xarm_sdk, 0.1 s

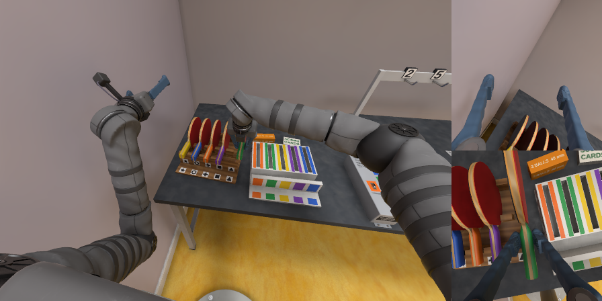R 634 74 939, 38 1 -93, 2 -100 0, 22. L 597 407 1166, 96 28 -8, 29 -89 34, 124. Camera 100 19 1430, 70 16 -70, 23 -97 0
right.set_servo_cartesian([634.1, 74.2, 939.3, -179.7, -22.0, 1.2])
right.set_gripper_position(149)
left.set_servo_cartesian([596.5, 407.2, 1165.9, 103.6, -69.6, 93.7])
left.set_gripper_position(850)

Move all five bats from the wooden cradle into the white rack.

right.set_servo_cartesian([615.6, 8.1, 950.3, -179.7, -22.0, 3.7])
right.set_gripper_position(0)
left.set_servo_cartesian([596.3, 407.3, 1166.0, 103.7, -69.6, 93.7])
